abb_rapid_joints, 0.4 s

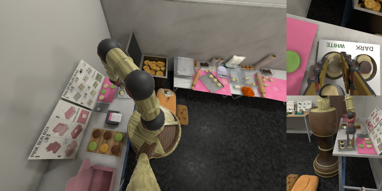R joints 20 27 52 85 -90 15 -62, 534 -261 48, 16 -33 -93, -78 -62 9, 30. Torso joints 341. Base. Camera 11 136 1031, 23 -37 -90, -85 -53 0
MoveAbsJ [20.3,26.9,52.0,84.9,-90.3,14.7,-61.9], vmax, fine, tool0;
g_MoveTo 29.8;
Set_torso [341.0];
Set_base [0.0,0.0,0.0];

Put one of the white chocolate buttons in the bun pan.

MoveAbsJ [20.4,26.9,52.4,84.5,-90.6,14.6,-61.6], vmax, fine, tool0;
g_MoveTo 24.3;
Set_base [0.2,0.0,0.0];
